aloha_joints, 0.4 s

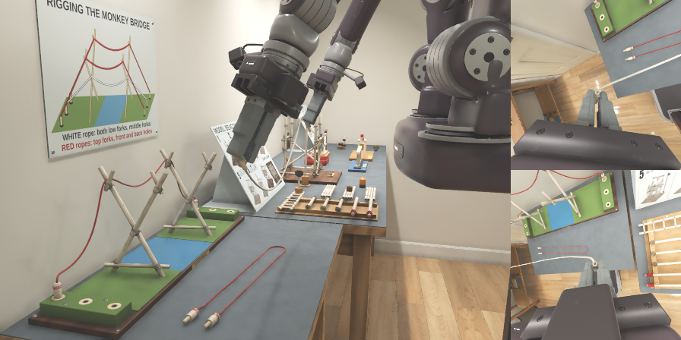R joints 39 -2 32 115 46 39 -73, 361 -304 307, 35 29 -89, 0 -95 -31, 11. L joints 10 -17 43 121 122 -18 7, 361 302 305, 33 33 -89, -52 -72 -46, 11. Torso joints 767. Base. Camera 180 892 395, 26 -95 -19, -96 -27 0
[0.175, -0.302, 0.753, 2.109, 2.134, -0.318, 0.115, 0.12, 0.680, -0.037, 0.563, 2.009, 0.799, 0.673, -1.278, 0.12, 0.767, 0.000, 0.000, 0.000]

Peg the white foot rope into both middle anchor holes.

[0.271, -0.329, 0.748, 2.016, 2.080, -0.120, 0.254, 0.00, 0.619, -0.021, 0.512, 1.885, 0.830, 0.692, -1.311, 0.00, 0.767, 0.000, 0.000, 0.000]
